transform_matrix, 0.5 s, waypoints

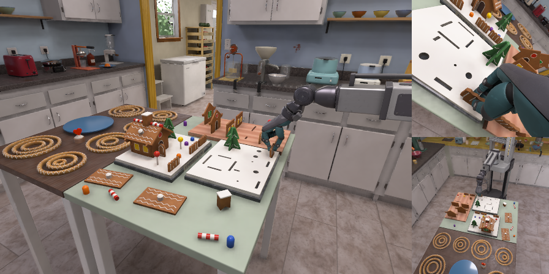R 681 160 43, -13 -3 -99, 93 34 -13, 3, tips 15 37 122, 24 55 121, 6 55 123, -8 28 64, -17 31 56. Base. Camera 272 908 452, 66 -63 -41, -69 -73 1
matrix: -0.345 0.930 -0.130 0.681 0.939 0.343 -0.033 0.160 0.013 -0.133 -0.991 0.043; gripper: 0.003; thumb: 0.015 0.037 0.122; index: 0.024 0.055 0.121; middle: 0.006 0.055 0.123; ring: -0.008 0.028 0.064; little: -0.017 0.031 0.056
base: 0.000 0.000 0.000

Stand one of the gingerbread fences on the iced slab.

matrix: -0.345 0.935 -0.078 0.680 0.938 0.346 -0.012 0.158 0.016 -0.077 -0.997 0.040; gripper: 0.000; thumb: 0.017 0.048 0.118; index: 0.023 0.051 0.120; middle: 0.006 0.050 0.121; ring: -0.008 0.028 0.063; little: -0.016 0.031 0.058
